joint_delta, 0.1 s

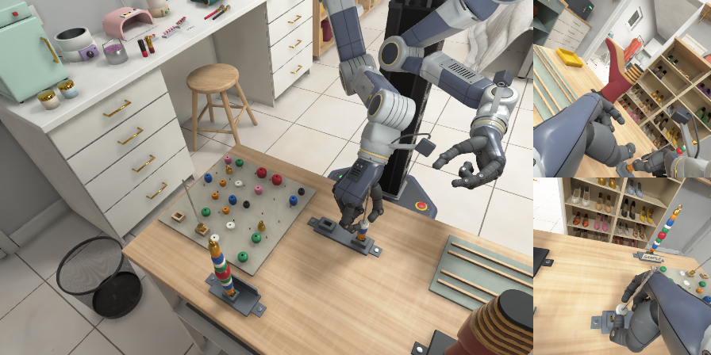R joints -53 41 21 63 -38 -69 67, 564 127 70, 13 29 -95, 91 -42 0, 12, tips 18 27 108, 18 65 108, 6 45 65, -10 42 58, -22 41 52. L joints 87 -39 -34 120 62 -58 -5, 445 235 172, 78 -60 -18, -61 -79 0, 21, tips 15 -21 125, 15 -72 125, 6 -44 74, -10 -40 66, -22 -39 60. Torso joints 556. Base. Camera 992 237 652, -55 -45 -71, -55 83 -9

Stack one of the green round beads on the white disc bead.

R500500500500500500500508t500495500i499507500m500499506r500498505l501498504 L500500500500499500501501t500500500i500500500m500500499l500500500 B500500500
